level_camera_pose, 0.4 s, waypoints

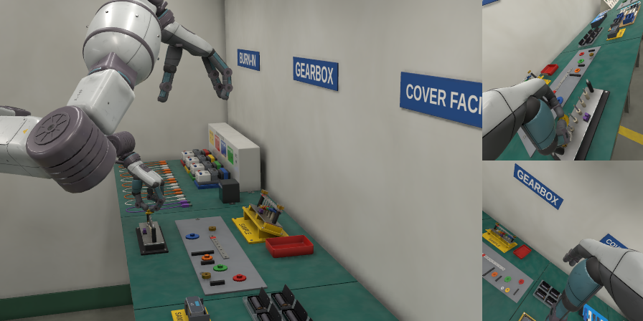R -115 153 1408, 0 100 0, 94 0 34, 119, tips 21 -14 152, 30 130 154, 6 130 155. L -318 600 1933, 2 100 -5, -92 4 38, 0, tips 24 -43 134, 27 -70 136, 9 -56 79. Base. Camera 691, -1 22 98, 100 2 0
R471538602500600500594500534119t500500500i500500500m500500500 L420650733502600495408504538000t500500500i500500500m500500500 B500500500

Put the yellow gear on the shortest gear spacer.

L421651733t500495498i501504498m500500499
